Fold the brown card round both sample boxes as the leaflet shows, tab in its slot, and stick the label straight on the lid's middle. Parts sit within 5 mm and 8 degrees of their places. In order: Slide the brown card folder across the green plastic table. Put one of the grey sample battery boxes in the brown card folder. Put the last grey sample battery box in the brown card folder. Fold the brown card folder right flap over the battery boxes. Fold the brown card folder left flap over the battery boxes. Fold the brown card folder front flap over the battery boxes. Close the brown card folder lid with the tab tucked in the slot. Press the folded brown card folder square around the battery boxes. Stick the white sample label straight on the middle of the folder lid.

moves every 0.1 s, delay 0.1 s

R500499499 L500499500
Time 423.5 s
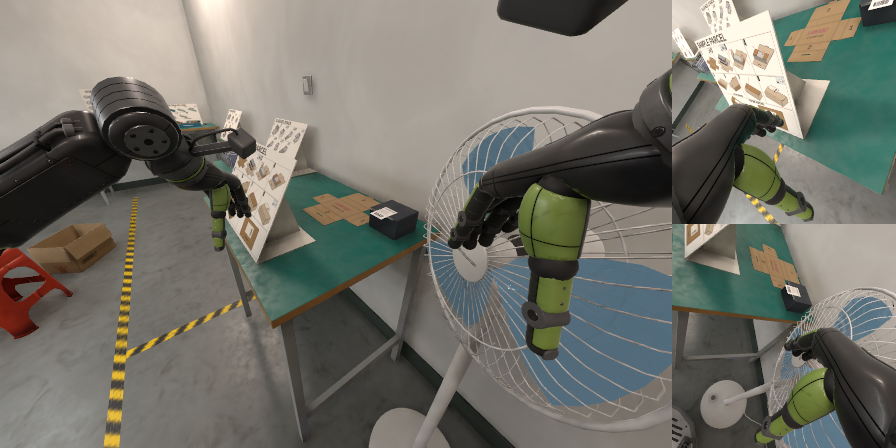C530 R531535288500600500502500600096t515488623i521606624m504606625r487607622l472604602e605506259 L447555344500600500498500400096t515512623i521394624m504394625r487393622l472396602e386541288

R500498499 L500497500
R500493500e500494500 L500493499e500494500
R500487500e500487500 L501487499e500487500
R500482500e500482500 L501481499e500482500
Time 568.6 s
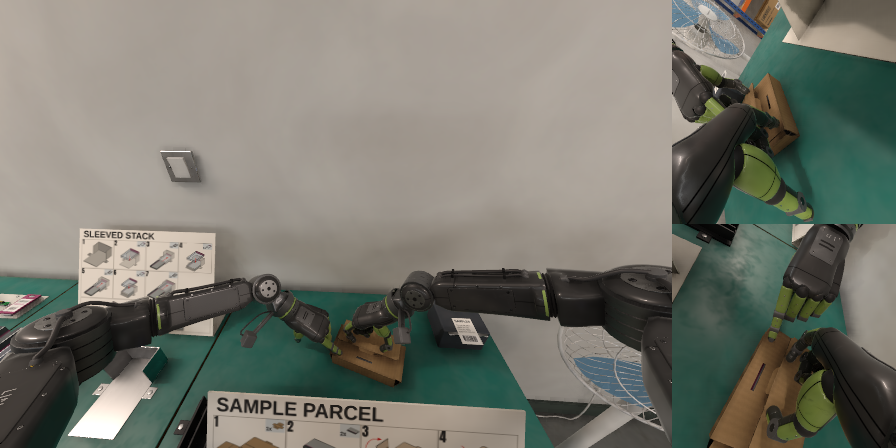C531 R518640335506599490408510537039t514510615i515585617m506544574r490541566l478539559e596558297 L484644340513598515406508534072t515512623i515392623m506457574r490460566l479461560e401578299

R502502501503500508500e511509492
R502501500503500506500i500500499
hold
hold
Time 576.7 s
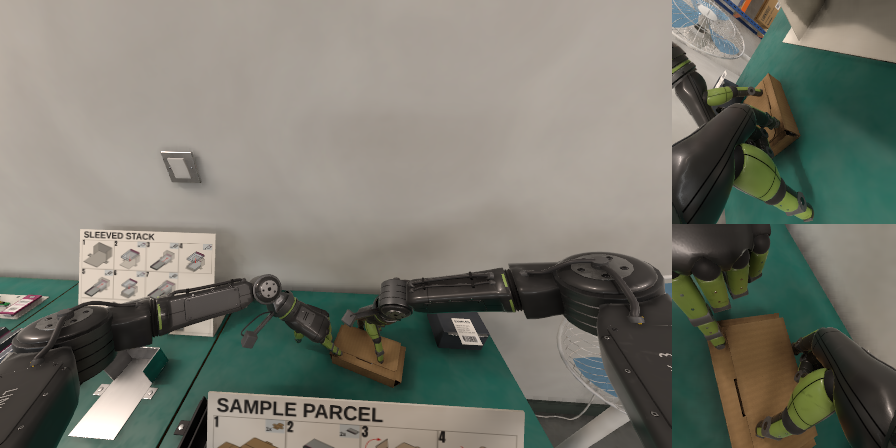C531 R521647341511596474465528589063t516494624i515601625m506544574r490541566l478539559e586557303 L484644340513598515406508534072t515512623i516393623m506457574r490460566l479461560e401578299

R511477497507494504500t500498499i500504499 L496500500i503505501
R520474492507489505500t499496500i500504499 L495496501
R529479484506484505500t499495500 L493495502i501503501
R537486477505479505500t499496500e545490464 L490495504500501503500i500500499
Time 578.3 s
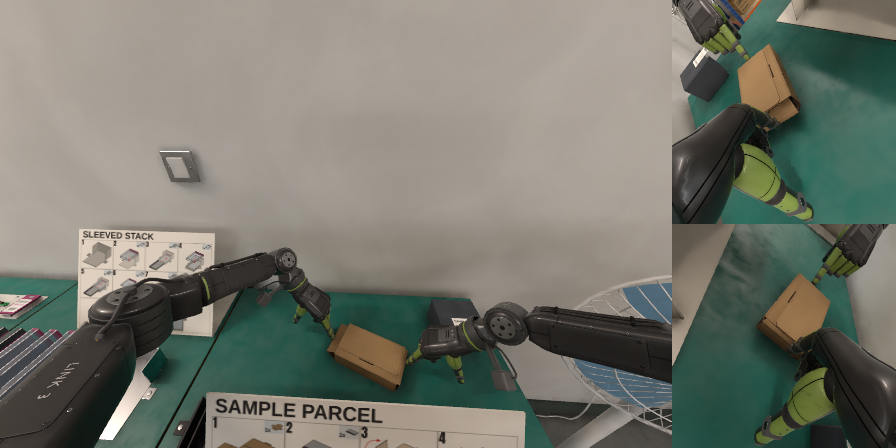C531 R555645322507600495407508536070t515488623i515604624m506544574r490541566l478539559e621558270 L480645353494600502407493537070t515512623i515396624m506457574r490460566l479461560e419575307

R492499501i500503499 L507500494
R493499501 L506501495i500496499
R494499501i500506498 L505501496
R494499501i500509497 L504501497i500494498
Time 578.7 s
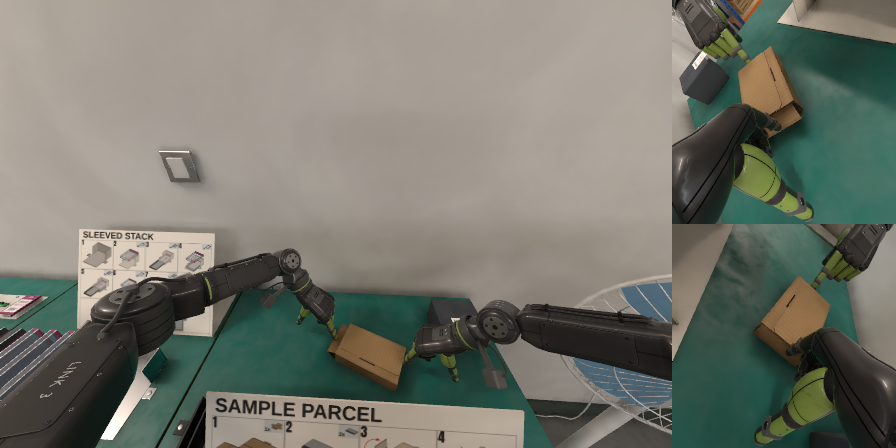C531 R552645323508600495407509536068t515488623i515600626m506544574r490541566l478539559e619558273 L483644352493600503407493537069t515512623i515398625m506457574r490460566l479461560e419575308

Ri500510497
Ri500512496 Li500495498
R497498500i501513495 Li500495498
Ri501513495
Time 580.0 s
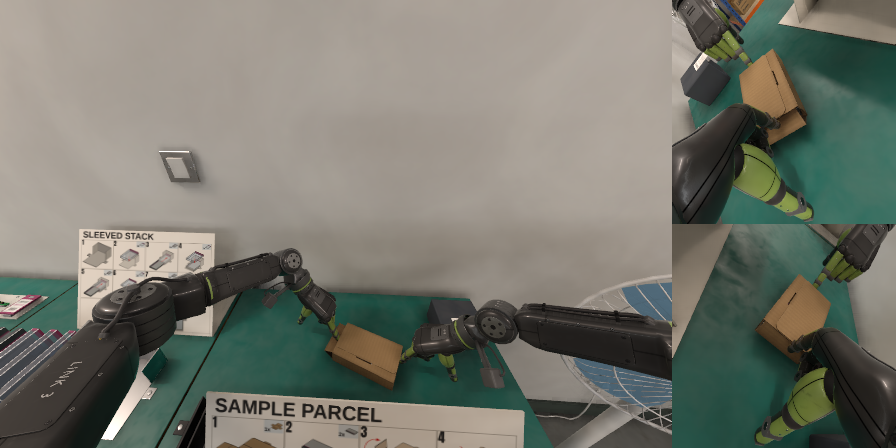C531 R552645323508600495407509537071t515488623i515606624m506544574r490541566l478539559e618558274 L483644352494600503407493537071t515512623i515395624m506457574r490460566l479461560e419575308

hold
hold
L501503497501500501500
R499498498500501500500 L500500499501503501500
R501497495500504500500 L499495502500507500500
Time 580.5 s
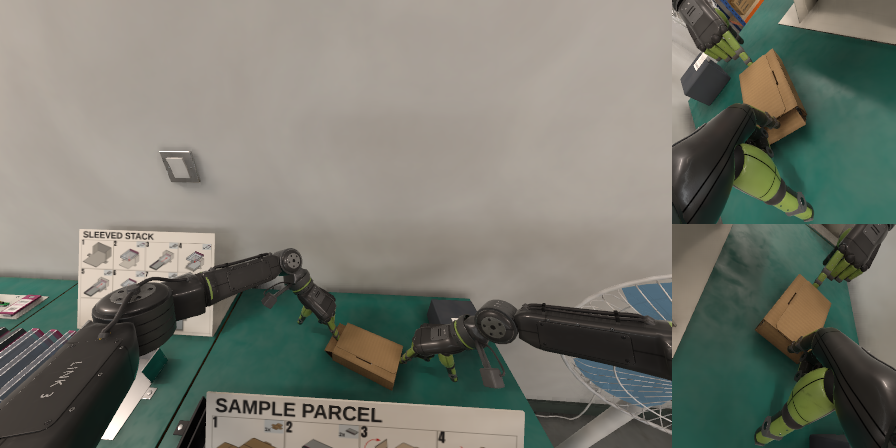C531 R552645323508600495407509537071t515488623i515605624m506544574r490541566l478539559e619558274 L483644352494600503407493537071t515512623i515395624m506457574r490460566l479461560e419575308

R502497493500505500500i501510495 L495492507500507500500i501495498
R501498491500504500500i501507496e506503492 L486493512500504500500
R500498491500503500500i500504498e505505493 L482500512i500501500
R498499493i500499500e503503497 L485507510i500503501
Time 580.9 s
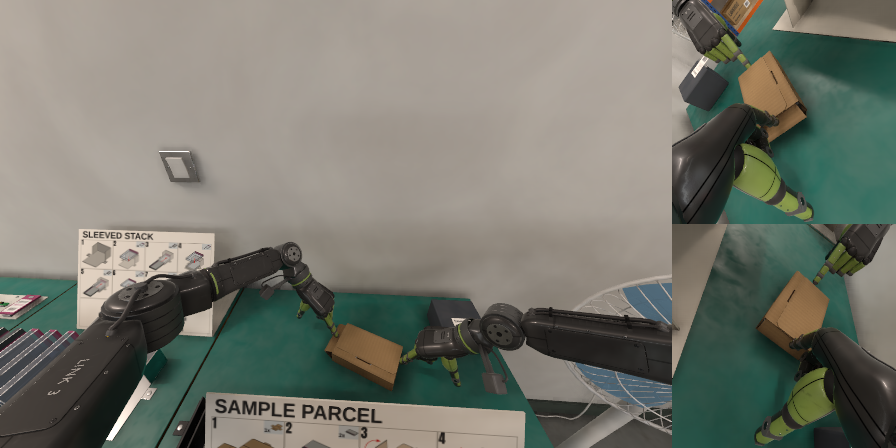C531 R553644321508600494409510541074t515488623i516612621m506544574r490541566l478539559e620558271 L482642354494600503411493544073t515512623i515390622m506457574r490460566l479461560e422575308

R498499495501501499500i499495502 L492511507i500503501
Ri499495502 L499511502
R499499499500501500500i499498501 L503507499
hold
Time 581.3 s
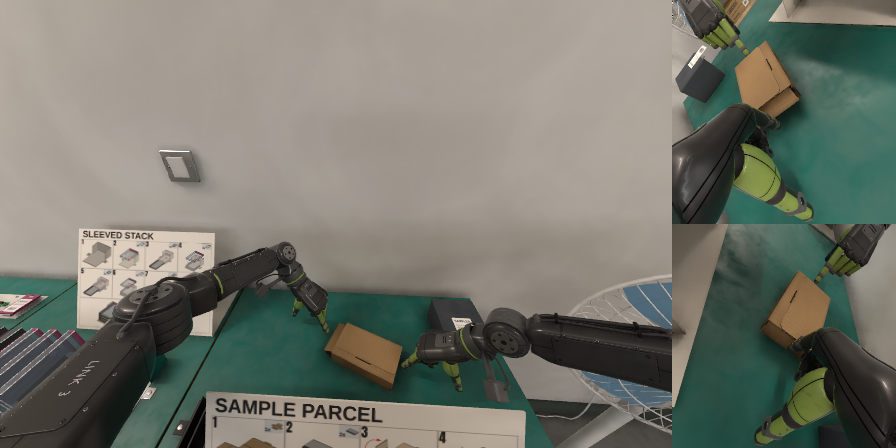C531 R552644319509600495411510544071t515488623i515606624m506544574r490541566l478539559e621558269 L477646358494600503411493545070t515512623i516397625m506457574r490460566l479461560e426577309

L500500498
hold
hold
hold
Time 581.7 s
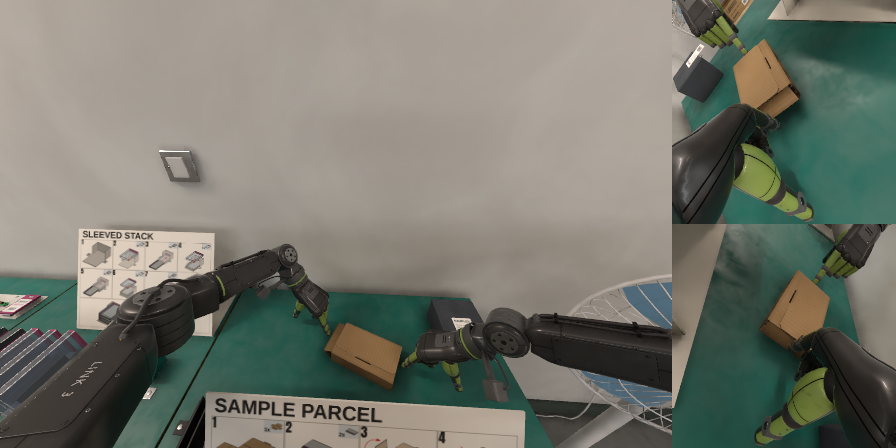C531 R552644319508600495411510544071t515488623i515606624m506544574r490541566l478539559e621558269 L478647358494600503411493545070t515512623i516397625m506457574r490460566l479461560e426578309

hold
R498498499
hold
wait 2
R495499499 L501498497e502496502
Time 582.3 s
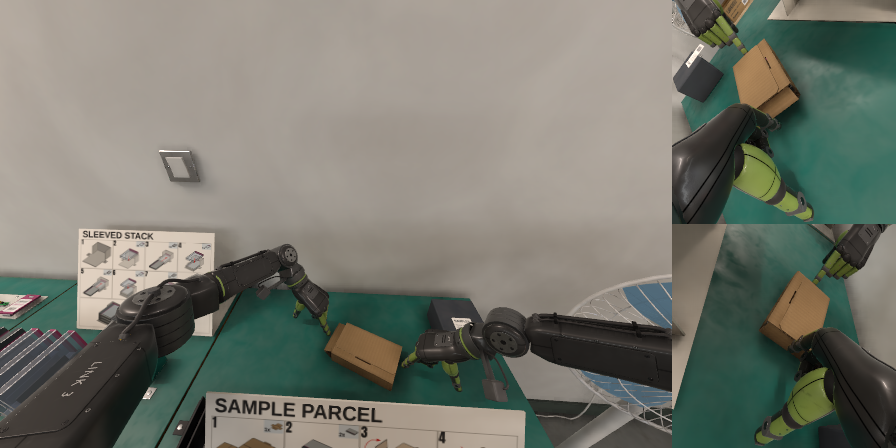C531 R552644319508600495411510544071t515488623i515606624m506544574r490541566l478539559e621558269 L478647358494600503411493545070t515512623i516397625m506457574r490460566l479461560e426578309

R492499500500500501500 L504496496
R492499501 L506495496
R495499501 L506494495
L507493494
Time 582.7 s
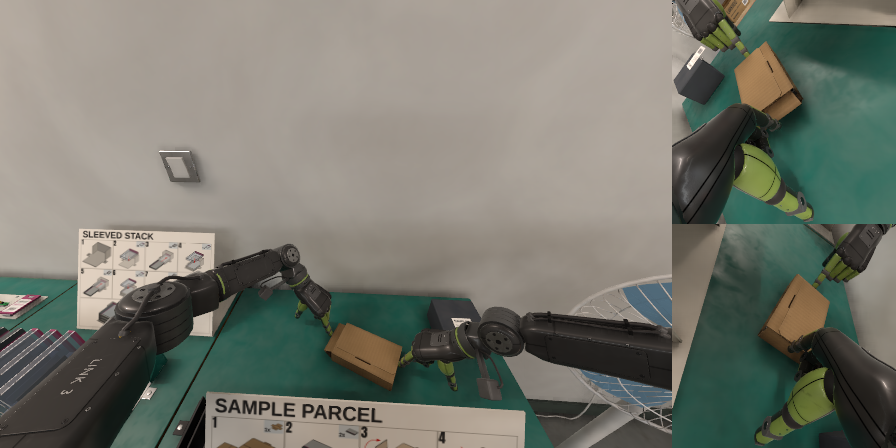C531 R550644320507600494411509544071t515488623i515605624m506544574r490541566l478539559e620558271 L480646357494600503411493545070t515512623i516398625m506457574r490460566l479461560e426576309

L507494495
R498498499 L507496495
L506497495
R498499500 L505498496i499496499
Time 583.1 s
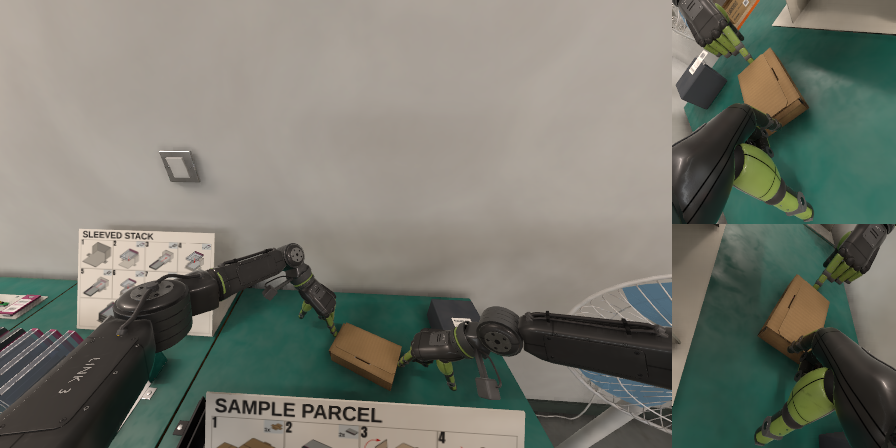C531 R549644320507600494411509544071t515488623i515605624m506544574r490541566l478539559e620558271 L483644355494600503411493545069t515512623i516398625m506457574r490460566l479461560e425575309

L504498497i499495498
Li499494498
L500499498i500495498
Ri501503499
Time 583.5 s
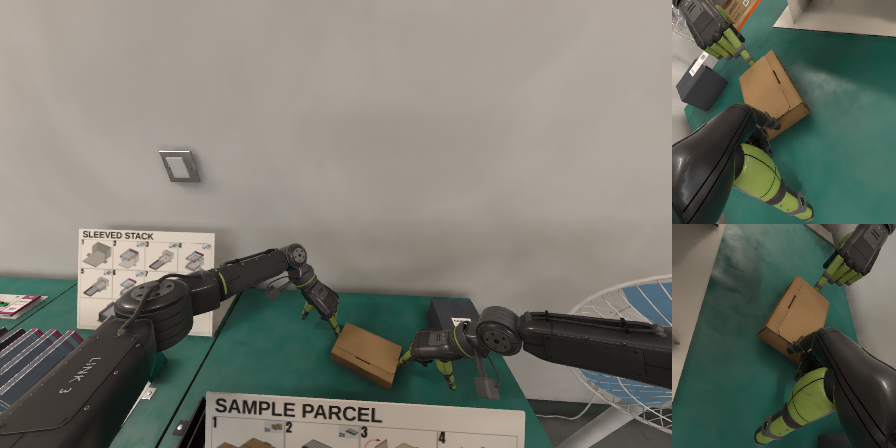C531 R549644320507600495411509544070t515488623i515604624m506544574r490541566l478539559e620558272 L485644355494600503411493545070t515512623i515396624m506457574r490460566l479461560e426575309

Li500495498
Li500494498
R500498498i500504499 L498498499
R506497494501501501500 L493493503i500494498
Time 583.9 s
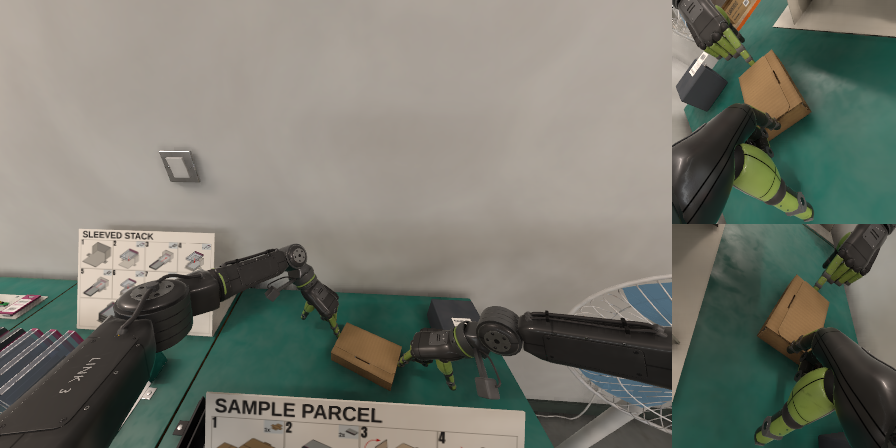C531 R549644320507600495411509544070t515488623i516604624m506544574r490541566l478539559e620558271 L485644354494600503411493545070t515512623i515396624m506457574r490460566l479461560e426575309

R513494490502502503500 L489485506500501500500i500495498
R518488485504506505500i500501500 L493473506502501502500
R517484482504509507500i499500500 L501466503502500503500i500502501
R511489487503507505500i500499500 L503474500i500503501
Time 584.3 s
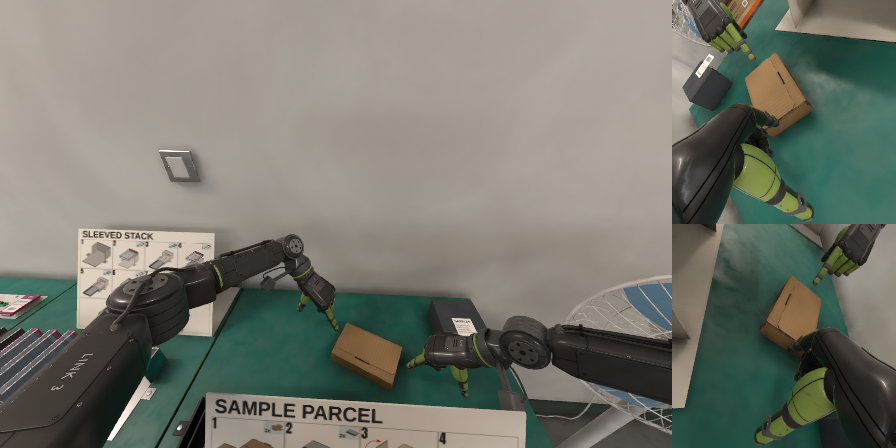C531 R555641315501600498413502550072t515488623i516607623m506544574r490541566l478539559e625558262 L483636357492600505411491545073t515512623i515391622m506457574r490460566l479461560e425572309

L501490499500500501500
hold
hold
hold
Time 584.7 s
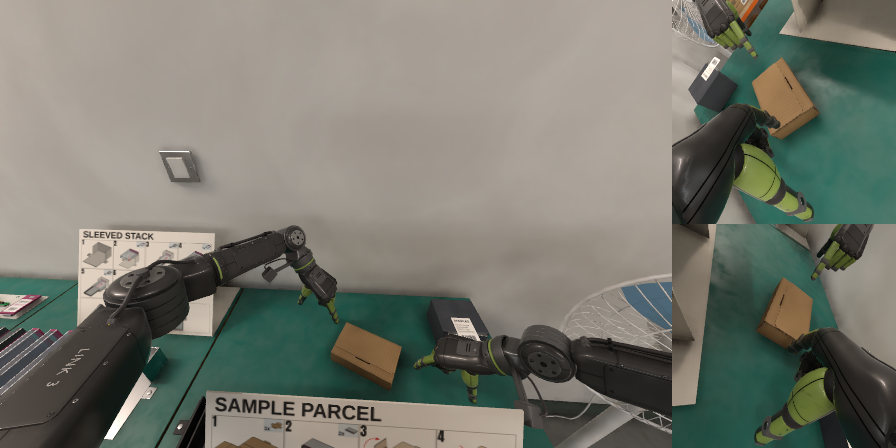C531 R556639314498600500416498554071t515488623i515605624m506544574r490541566l478539559e627559255 L483632357491599505411489545071t515512623i515394623m506457574r490460566l479461560e425569310

hold
R500498497 L499497497
hold
hold
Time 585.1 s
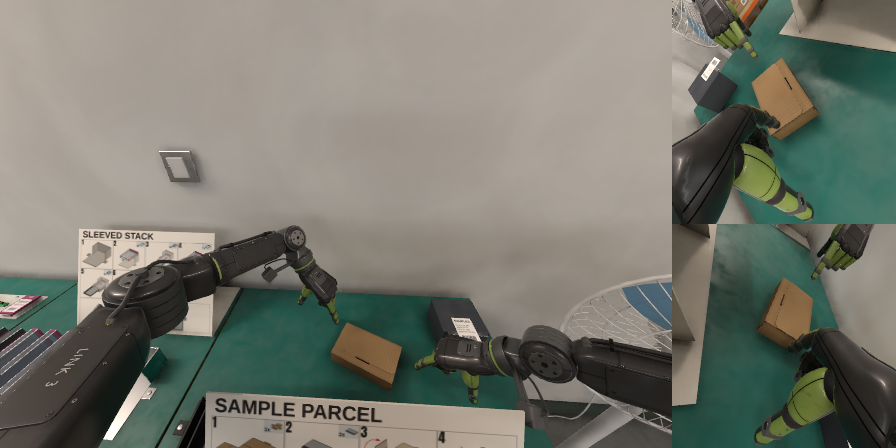C531 R557639313498600500416498554071t515488623i515605623m506544574r490541566l478539559e627559254 L483632357491599505411489545071t515512623i515394623m506457574r490460566l479461560e425569310

L499499499
hold
hold
hold
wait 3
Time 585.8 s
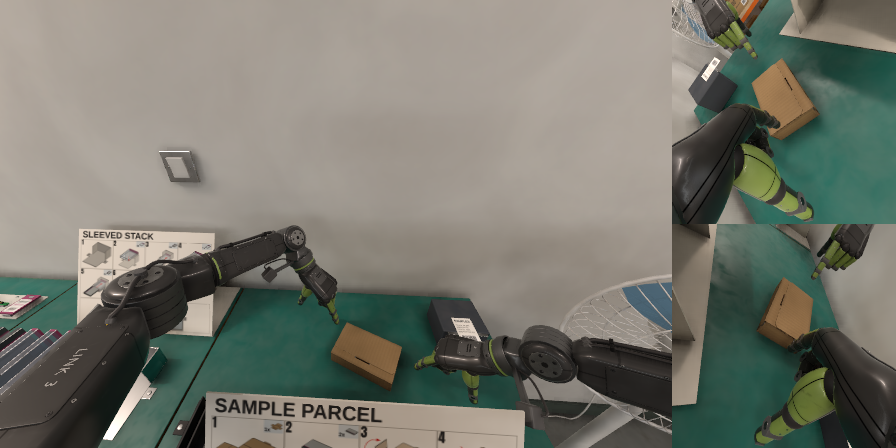C531 R557639313498600500416499554071t515488623i515605623m506544574r490541566l478539559e627559254 L483631357491599505411490545071t515512623i515394623m506457574r490460566l479461560e424569310

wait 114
Re501506498 Le501500500
Re501511495
R499499498e501513494 Le502497501
Re501512494
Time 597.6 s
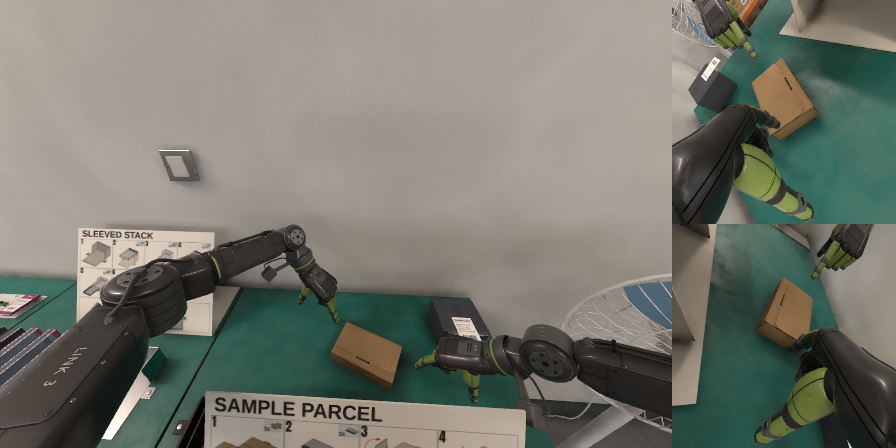C531 R557638313498600500416499554071t515488623i515605623m506544574r490541566l478539559e628560253 L483631357491599505411490545071t515512623i515394623m506457574r490460566l479461560e424568310

Re500511496
Re500511496
Re500511496
Re500510496
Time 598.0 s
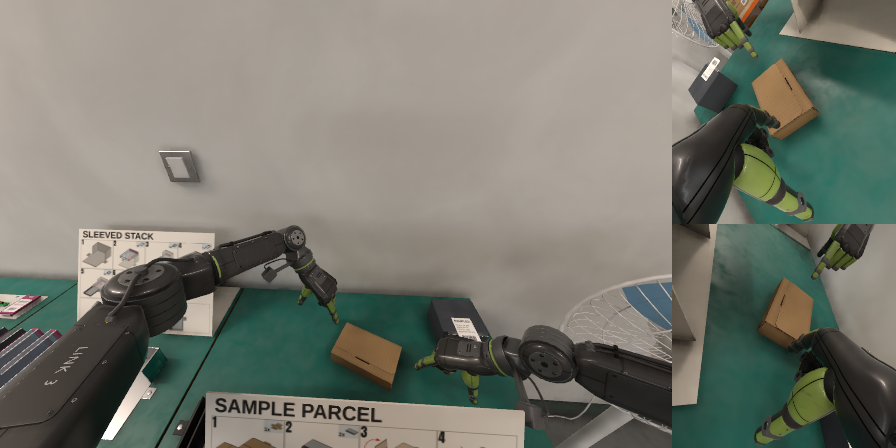C531 R557639313498600500416499554071t515488623i515605623m506544574r490541566l478539559e628566251 L483632357491599505411490545071t515512623i515394623m506457574r490460566l479461560e425568310

Re500512495
Re499512496
Re499512496
Re499512496
